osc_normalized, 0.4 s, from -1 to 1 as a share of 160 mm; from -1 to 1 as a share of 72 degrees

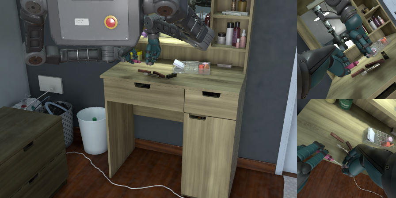R 508 -146 858, -47 26 -84, 76 -38 -53, 10, tips 16 33 124, 24 58 125, 6 58 125, -10 43 56. L 542 -59 858, 56 -30 -77, -68 37 -64, 10, tips 14 -34 125, 24 -59 125, 5 -59 125, -10 -43 56. Base. Camera -1292 -291 1417, 92 7 -40, 8 -100 0

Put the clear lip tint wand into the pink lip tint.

[0.047, 0.087, 0.000, 0.004, -0.003, 0.009, 1.00, 0.000, 0.000, 0.000, 0.000, 0.000, 0.000, 0.000, 0.000, 0.000, 0.000, 0.000, 0.000, 0.000, 0.000, 0.000, 0.000, 0.000, 0.000, 1.00, 0.000, 0.000, 0.000, 0.000, 0.000, 0.000, 0.000, 0.000, 0.000, 0.000, 0.000, 0.000, 0.000, 0.000, 0.000]
